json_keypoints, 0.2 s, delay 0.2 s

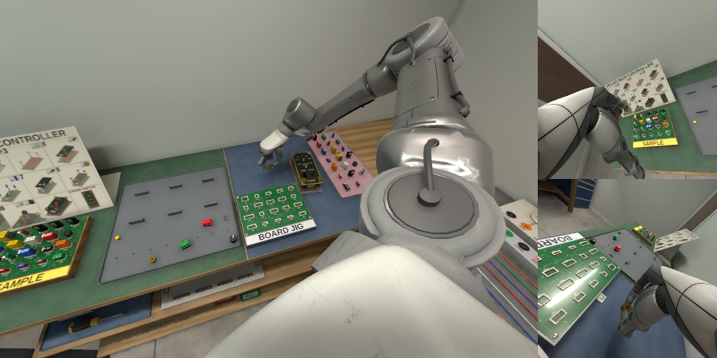R 539 -408 88, 0 1 -100, 29 96 1, 5, tips 17 36 122, 18 67 123, 7 48 68, -11 46 60. L 579 344 417, 0 0 -100, -100 0 0, 104, tips 9 10 133, 25 -112 135, 6 -113 135, -11 -113 131. Base. Head -39 48. Camera 116 -51 639, 51 -42 -75, -63 -77 0
{"right": {"points": [538.3, -408.6, 208.2, 535.2, -419.6, 88.1, 542.4, -395.8, 88.3], "thumb": [17.4, 36.4, 121.9], "index": [18.3, 66.6, 123.3], "middle": [7.2, 48.3, 67.8], "ring": [-10.7, 46.3, 60.1]}, "left": {"points": [579.4, 344.5, 537.4, 517.3, 344.3, 417.6, 641.0, 344.4, 417.3], "thumb": [8.8, 9.9, 133.1], "index": [24.9, -112.5, 134.8], "middle": [6.5, -112.6, 135.3], "ring": [-11.4, -113.3, 131.3]}, "base": [0.0, 0.0, 0.000], "head": [-0.686, 0.844]}

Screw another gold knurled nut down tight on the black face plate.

{"right": {"points": [531.8, -506.1, 208.2, 531.2, -515.4, 88.2, 532.9, -495.5, 88.3], "thumb": [17.2, 42.7, 119.7], "index": [19.3, 59.1, 120.1], "middle": [7.2, 48.3, 67.7], "ring": [-10.7, 45.5, 60.8]}, "left": {"points": [579.8, 344.7, 537.4, 517.6, 344.5, 417.6, 641.3, 344.5, 417.2]}, "base": [0.1, 0.1, 0.000], "head": [-0.684, 0.844]}
